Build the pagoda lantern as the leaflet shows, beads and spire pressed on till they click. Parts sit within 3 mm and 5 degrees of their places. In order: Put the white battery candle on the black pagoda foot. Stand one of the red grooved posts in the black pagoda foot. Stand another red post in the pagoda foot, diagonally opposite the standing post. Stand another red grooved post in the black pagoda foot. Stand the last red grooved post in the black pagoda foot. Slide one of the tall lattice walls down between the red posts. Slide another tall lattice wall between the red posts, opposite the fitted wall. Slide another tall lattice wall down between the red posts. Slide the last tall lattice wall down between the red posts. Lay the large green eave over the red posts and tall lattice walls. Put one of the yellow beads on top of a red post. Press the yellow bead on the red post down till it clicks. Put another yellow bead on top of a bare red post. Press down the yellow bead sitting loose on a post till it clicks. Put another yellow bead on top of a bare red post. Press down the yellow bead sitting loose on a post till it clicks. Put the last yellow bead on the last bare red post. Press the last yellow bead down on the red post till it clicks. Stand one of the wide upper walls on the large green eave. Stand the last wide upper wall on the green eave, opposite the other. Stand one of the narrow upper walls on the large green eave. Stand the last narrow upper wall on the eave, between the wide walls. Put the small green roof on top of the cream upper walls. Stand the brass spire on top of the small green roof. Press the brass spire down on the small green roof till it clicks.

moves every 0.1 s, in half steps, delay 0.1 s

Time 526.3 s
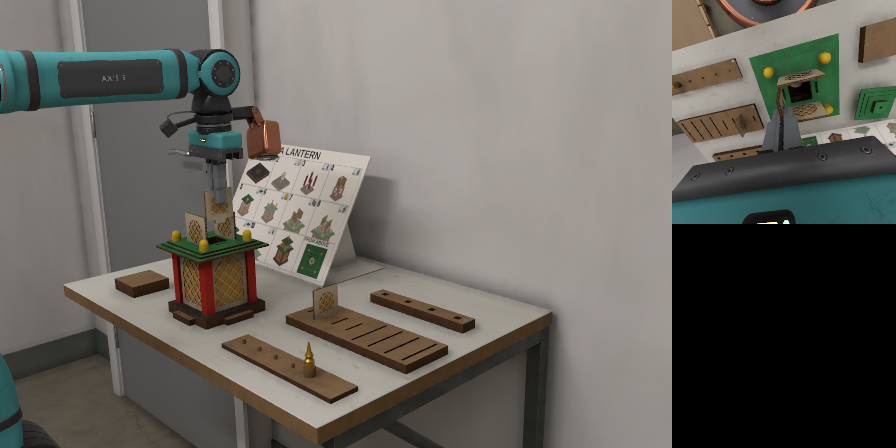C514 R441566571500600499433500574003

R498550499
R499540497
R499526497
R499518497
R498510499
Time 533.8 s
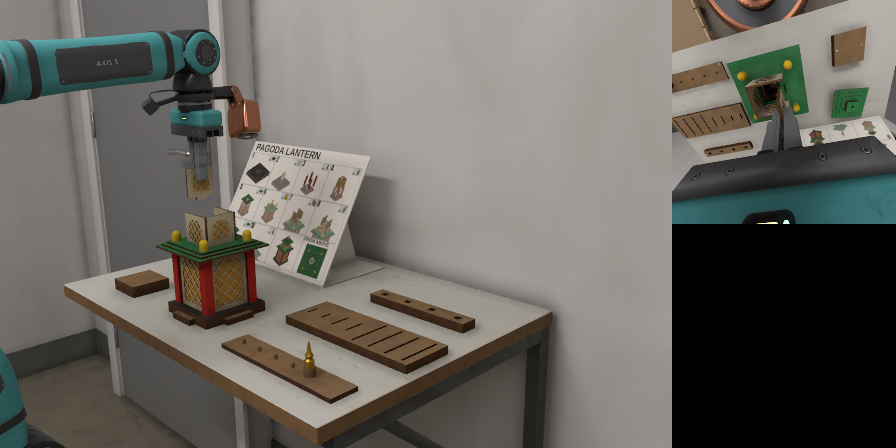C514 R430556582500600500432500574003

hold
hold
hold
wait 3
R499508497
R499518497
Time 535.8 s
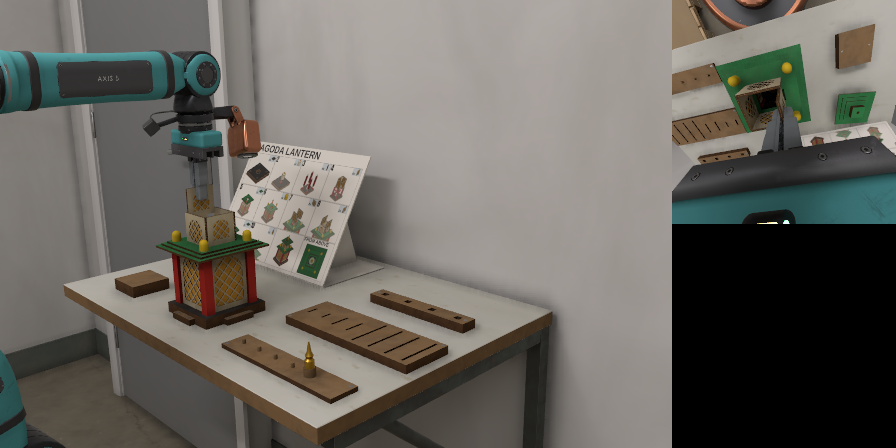C514 R430567582500600500432500574003

R499550497
R499540497
R498526499
R498518499
R498510499
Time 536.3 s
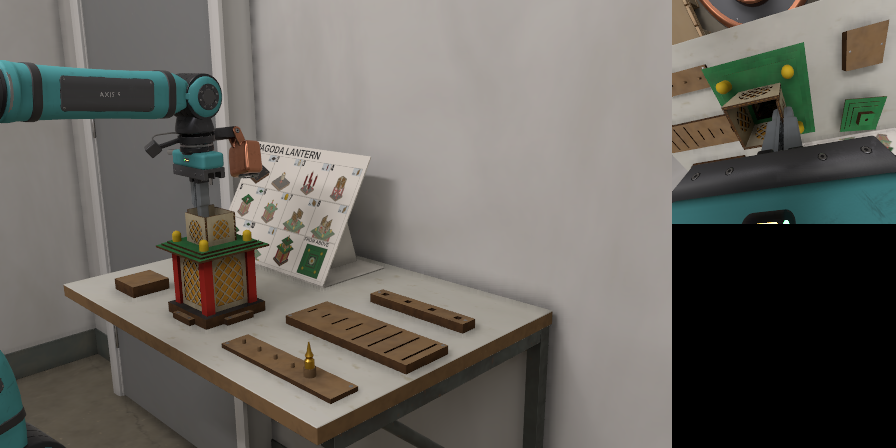C514 R430575582500600500432500574003

hold
hold
hold
R499498497500500500512
hold
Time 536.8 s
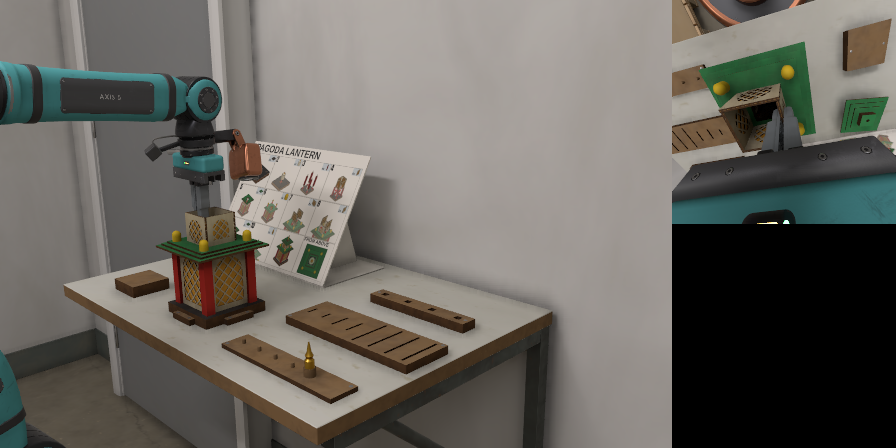C514 R430576582500600500432500574003

hold
hold
R498498499
hold
hold
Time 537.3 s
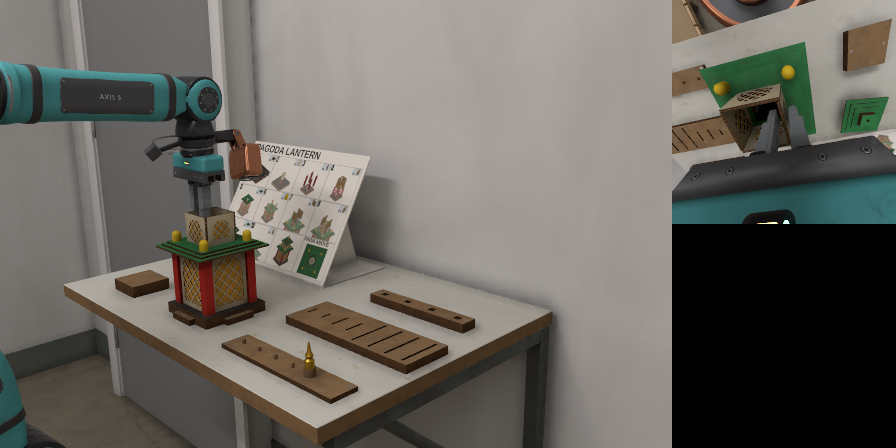C514 R430576582500600500432500574015

hold
hold
hold
hold
hold
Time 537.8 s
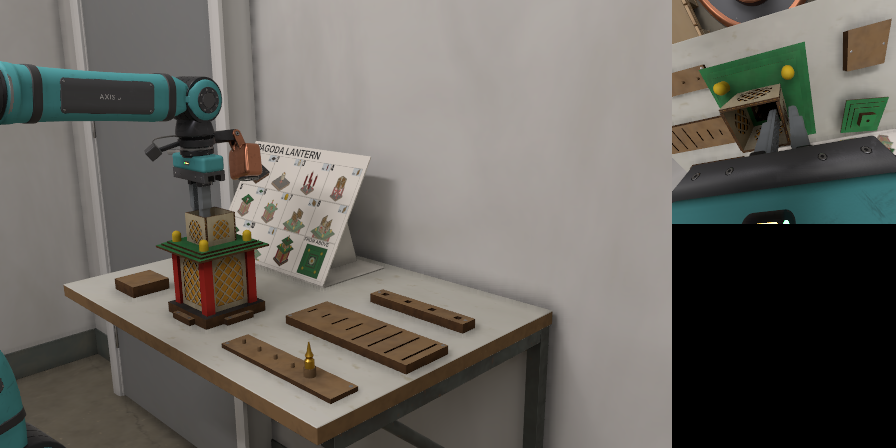C514 R430576582500600500432500574015

hold
hold
hold
hold
hold
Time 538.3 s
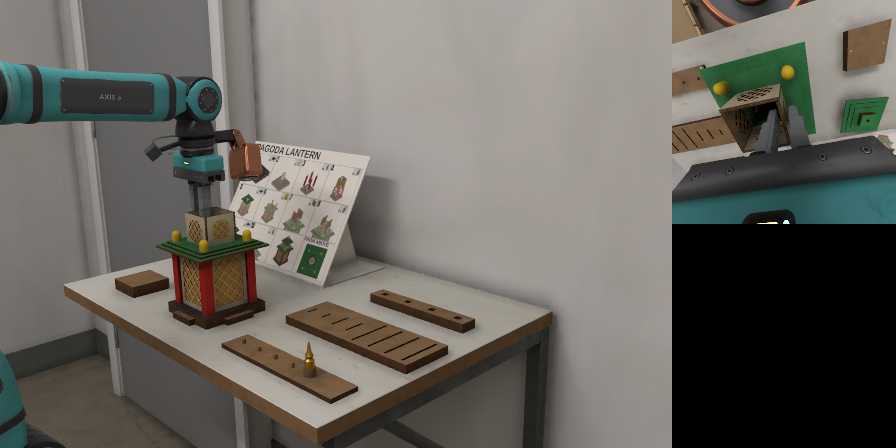C514 R430576582500600500432500574015

R498496499
R498486499
R498470499
R498442499
R499418504500498500503
R497420516500488500500
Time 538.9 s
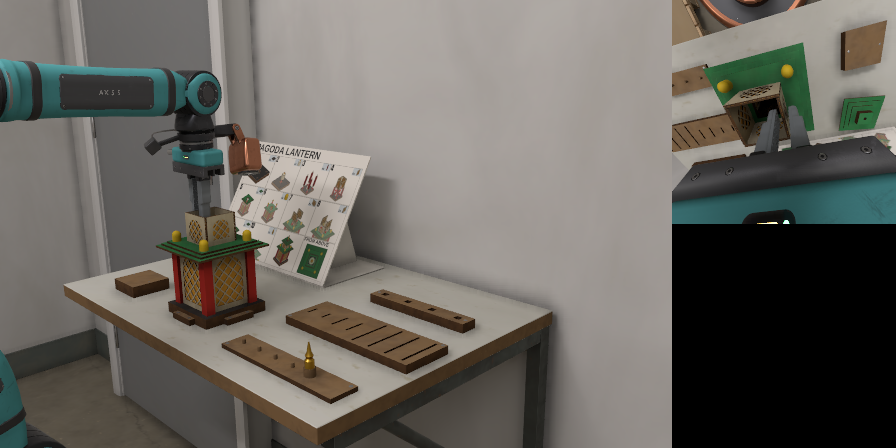C514 R430570582500600500432500574015

R494438532500478500505
R491476554500462500500
R489508574500448500505
R486536594500434500500
R484550606500428500506
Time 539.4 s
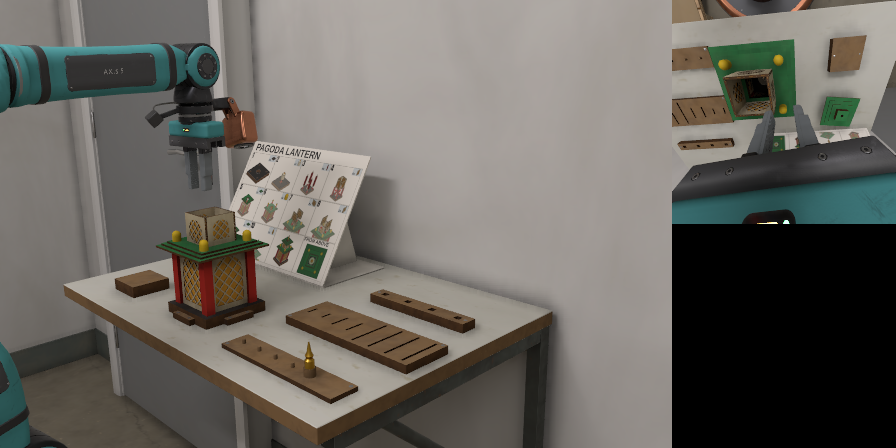C514 R429563592500600500417500555028

R482556612500424500500
R482558614500422500506
R482558614502420501500
R482558612502420501506
R482558612502422501500
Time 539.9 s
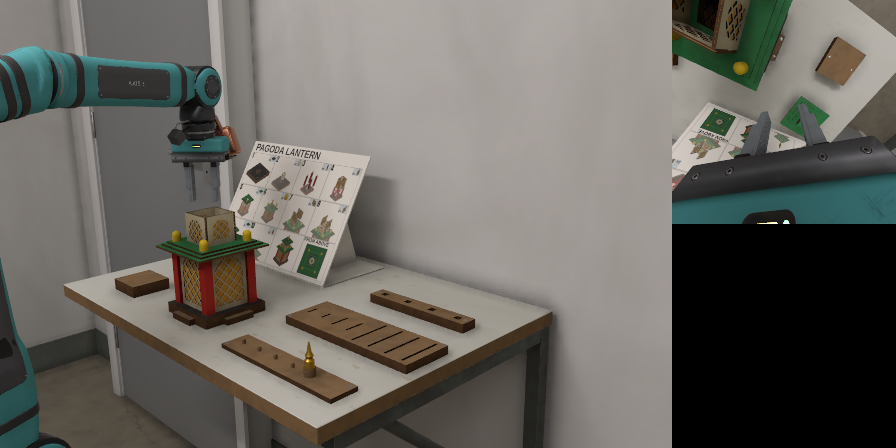C514 R426574614501600499400501507040

R483560610502424501504
R484566602502430501500
R486574588502438501500
R490582562502456501500
R495582536500472500500
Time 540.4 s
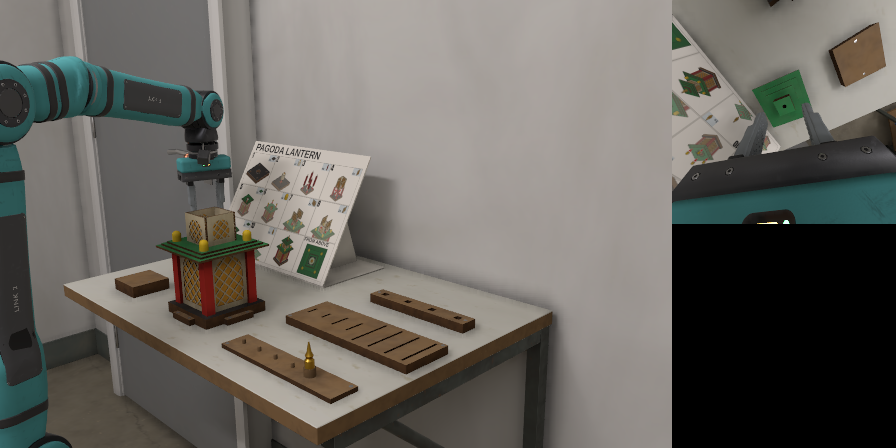C514 R423587637501600500411500454050

R498566514
R497542503
R498518499
hold
hold
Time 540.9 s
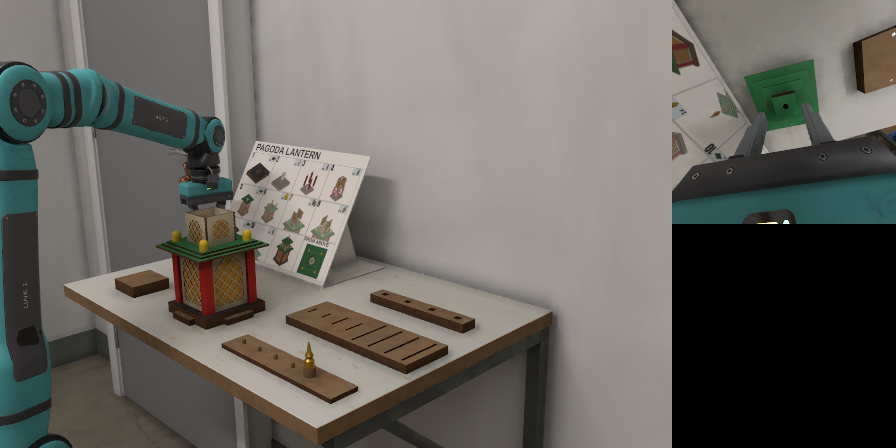C514 R422601642501600499417500444050

hold
hold
hold
R499496496
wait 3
R501498498
hold
hold
R499504497
R497514497
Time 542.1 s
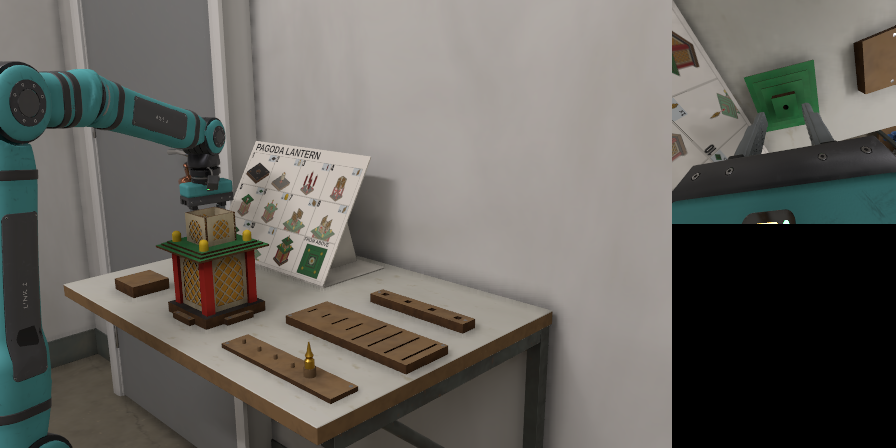C514 R422601642501600500417500444050

R497530497
R495540496
R497538495
R497528497
R499514497
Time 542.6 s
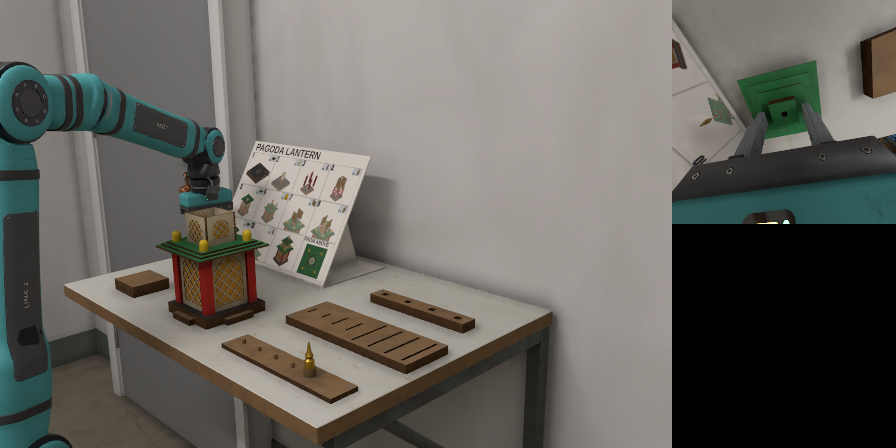C514 R421608642501600500417500444050

hold
hold
hold
R501498498502500501460
R501498498502500501460
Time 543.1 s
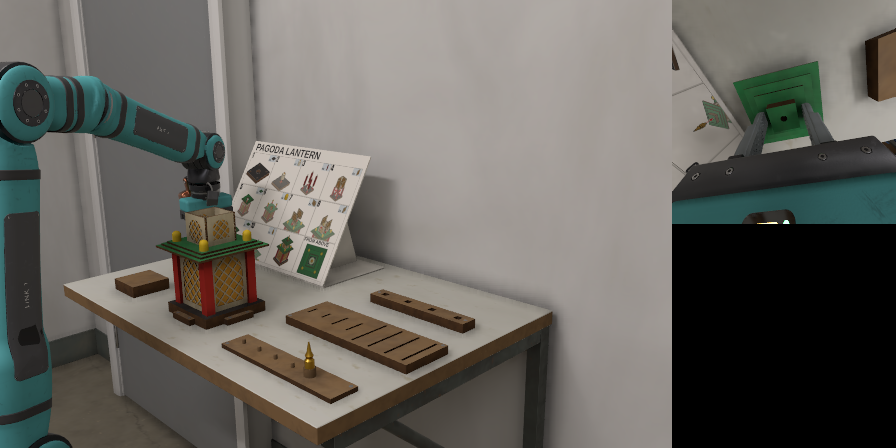C514 R421609642501600500417500444042

R499496497500500500460
R499496497
hold
hold
R499484497
R499468497
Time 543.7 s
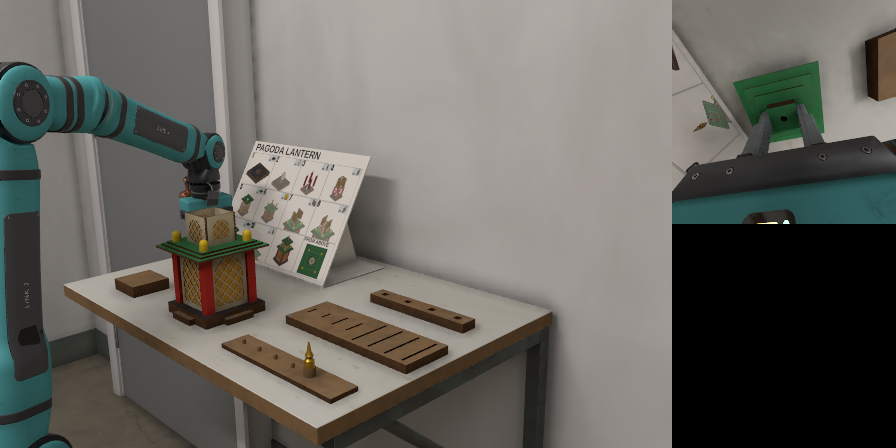C514 R421609642501600500417500444036

R499436496
R501408492
R504380482
R505366470500498500500
R510364451500496500500
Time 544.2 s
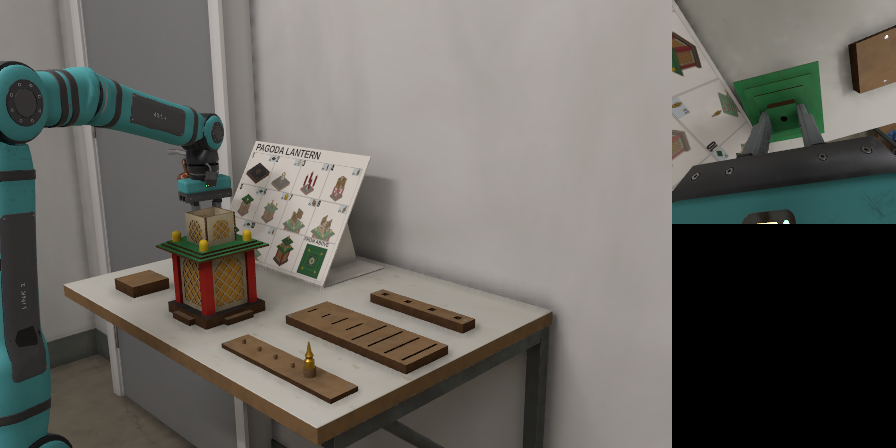C514 R422593640501600500417500444036

R514370431
R519384409500494500500
R523400392500494500500
R525418378500492500500
R528434370500492500500
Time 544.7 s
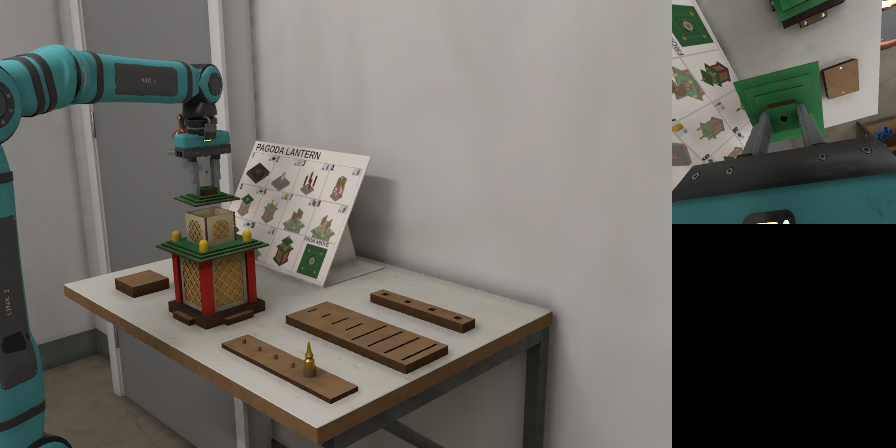C514 R425570626500600500419500441036

R529444364498492499500
R531452361498492499500
R529454360498492499500
R528458362498492499500
R526474376498492499500
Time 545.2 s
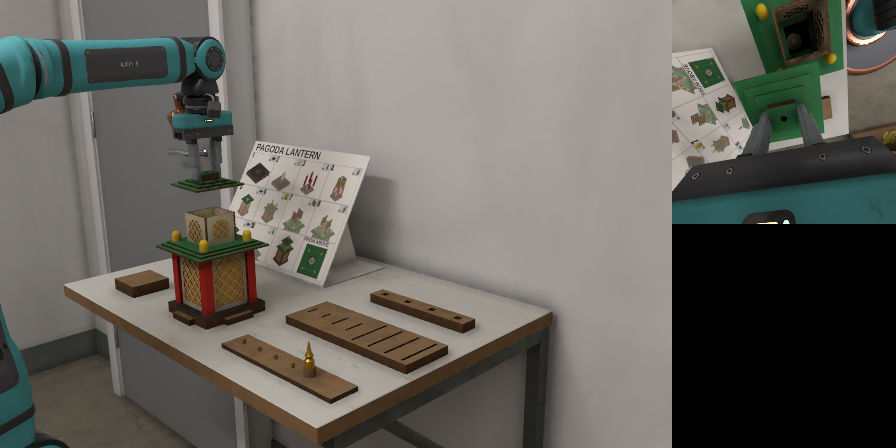C514 R431557598500600500423500436036

R521494395
R516526425500496500500
R509550452
R504552476
R501538490
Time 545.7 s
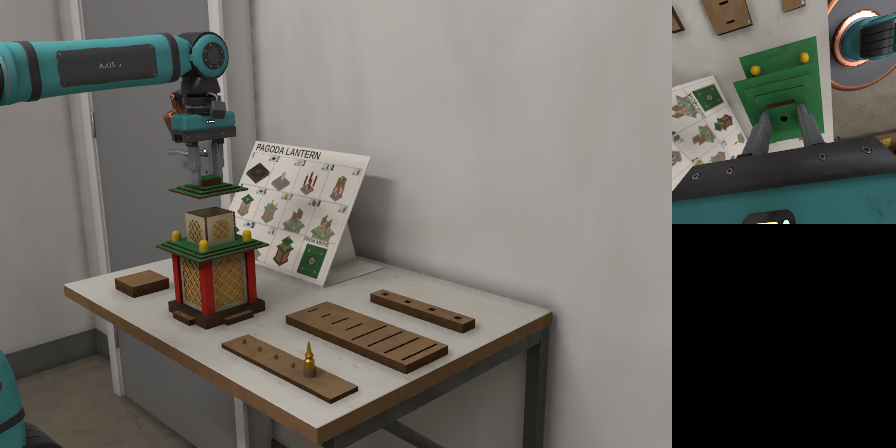C514 R435560577500600500426500433036

R499518496
hold
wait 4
R498498499
R496500501
hold
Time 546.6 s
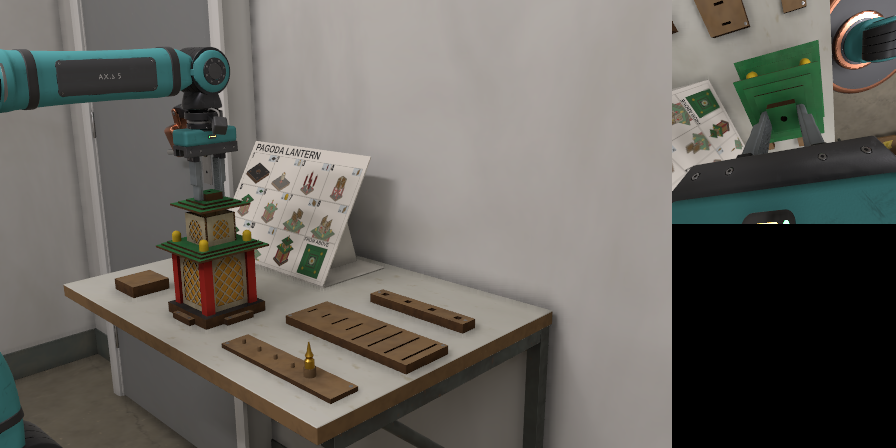C514 R436563576500600500426500433036

hold
hold
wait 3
R498506499
R498514499
R498518499
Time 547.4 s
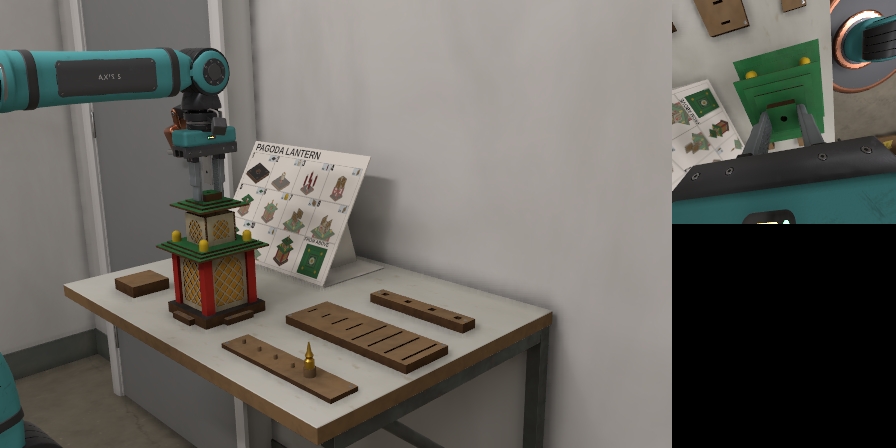C514 R435564576500600500426500433036

R498514499
hold
R499502497
hold
hold
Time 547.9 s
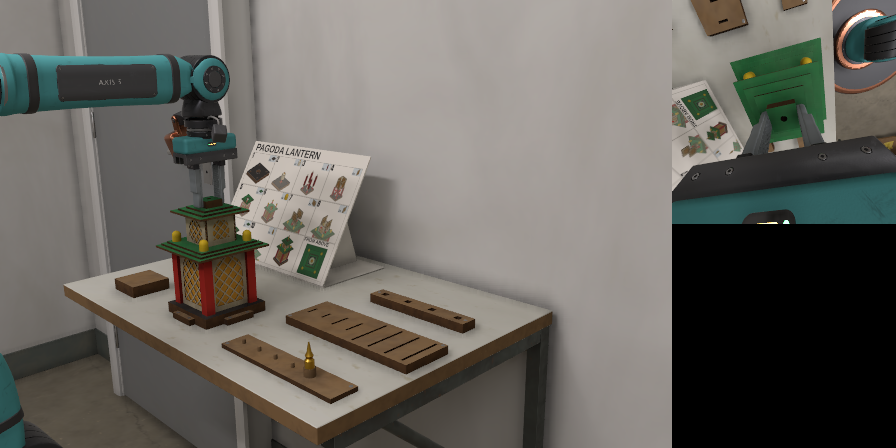C514 R435567576500600500426500433036

hold
R498500499500500500511
hold
hold
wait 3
R498484499
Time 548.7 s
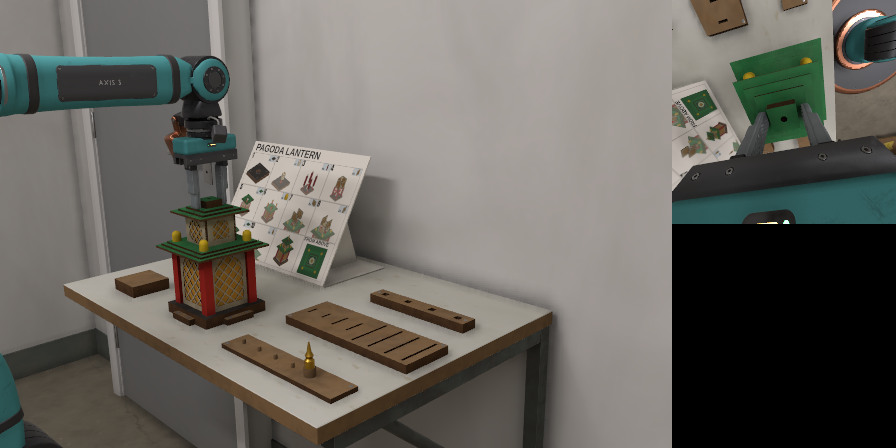C514 R435567576500600500426500433047

R499470497
R502452492
R509444484500500500497
R520460464
R534486446
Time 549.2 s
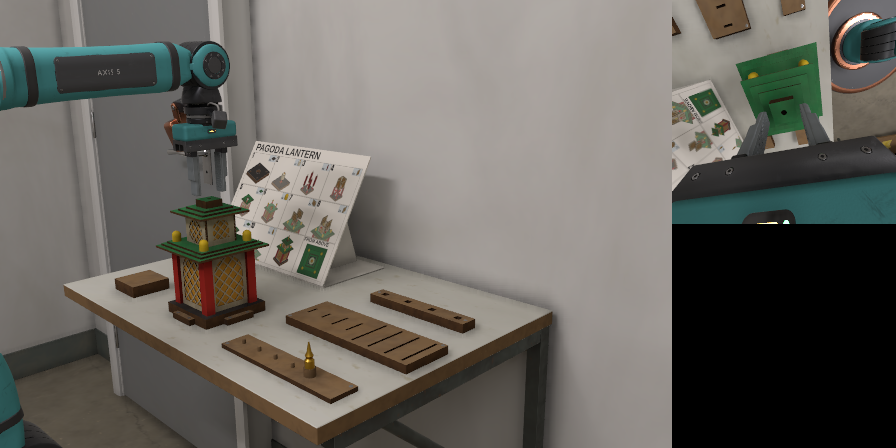C514 R437559574500600500426500433044

R549516419
R562534400498500499496
R568544388
R572548382
R574550381
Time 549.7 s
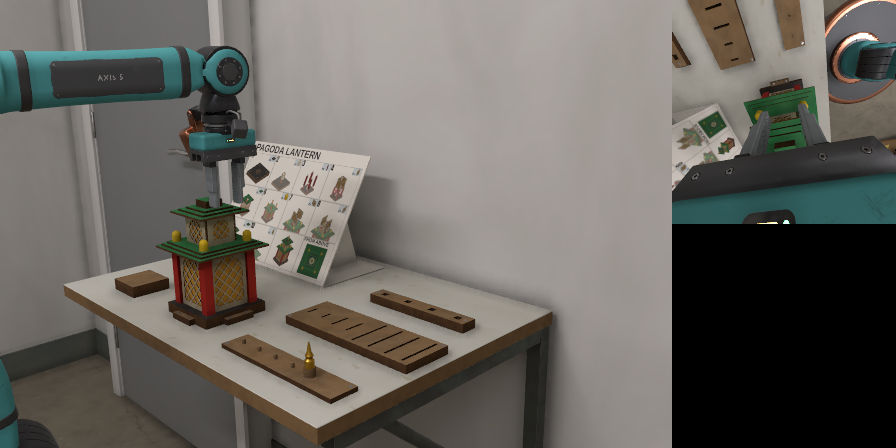C514 R448564557500600500426500433040

R574550381499500497495
R574552381
R574552381
R574552381498500499500
R574550381498500499496
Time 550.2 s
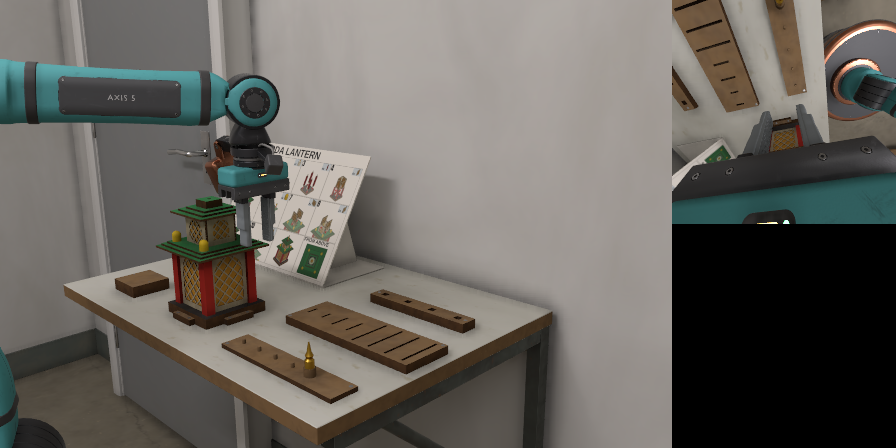C514 R465576529500600501426500433035

R574550381
R574552383
R567560389
R559570403
R542580429
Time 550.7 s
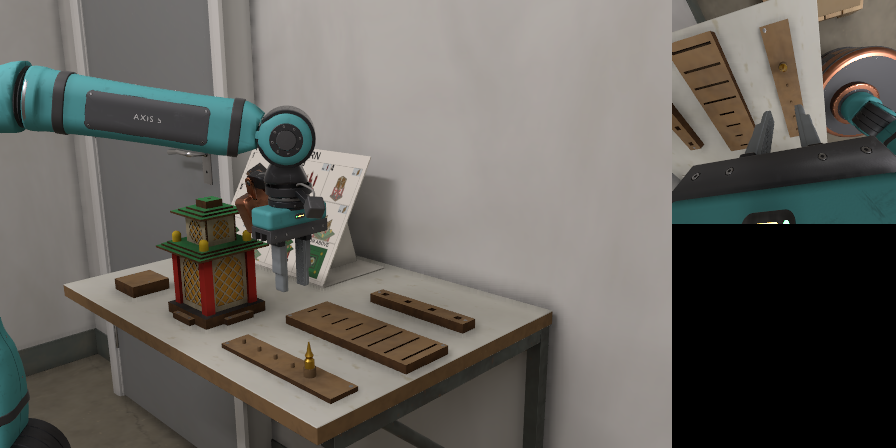C514 R480588506500600501426500433031

R527582456498500499497
R513566479
R502544492
R499520497
hold
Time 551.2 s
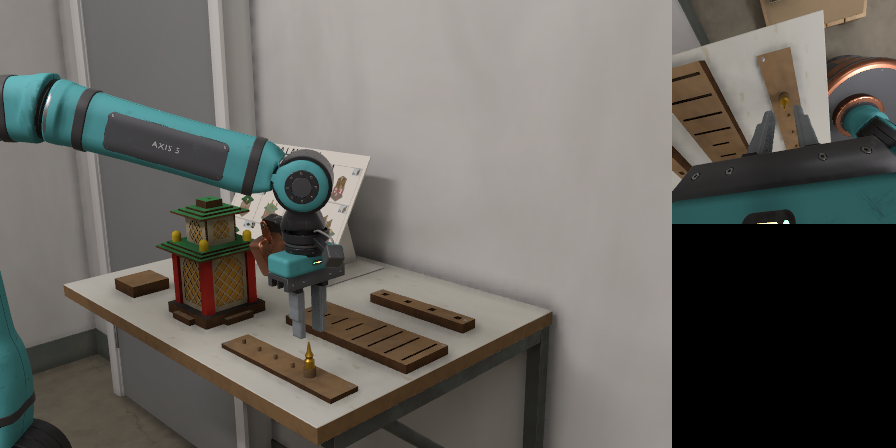C514 R484601500500600500426500433028

hold
hold
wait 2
R497510501
R497524501
R497546501
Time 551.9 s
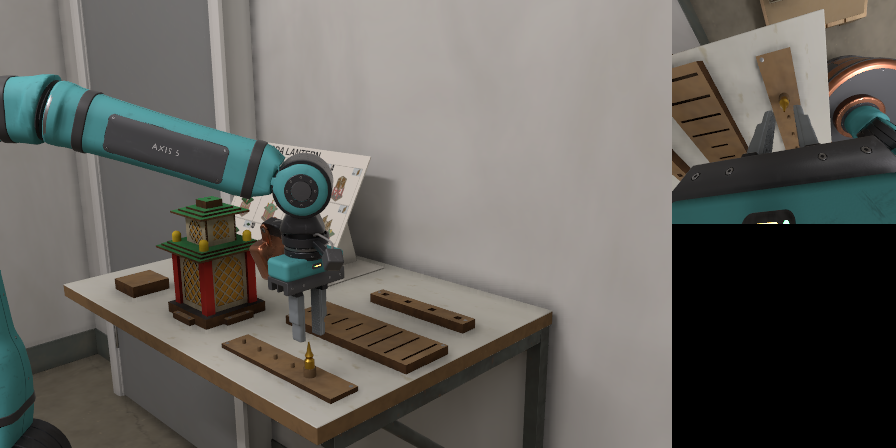C514 R484603500500600500426500433028

R496558499
R498556499
R496544499
R497524501
hold
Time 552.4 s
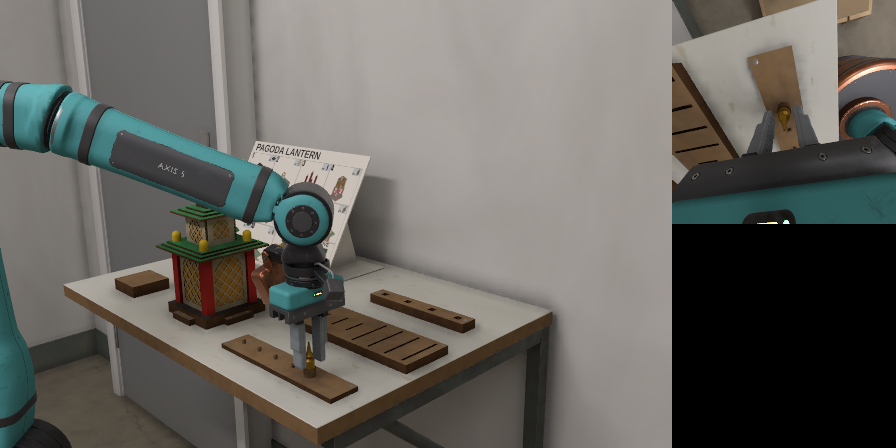C514 R484614500500600500426500433028

hold
hold
R498498499500500500473
hold
hold
hold
